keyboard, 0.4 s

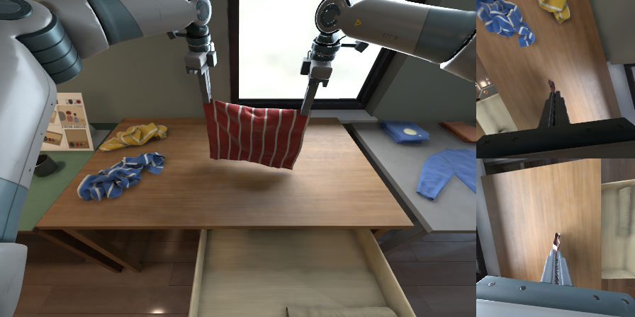R 223 310 531, 2 100 9, -23 9 -97, 3. L -114 310 614, -1 100 10, 23 -9 97, 3. Base. Head 0 45. Camera 1433, 0 71 70, 100 0 0

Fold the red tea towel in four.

R> d14 r1 s41 i4 e10 l1 z3 L> d37 r1 w19 i4 e10 j1 x1
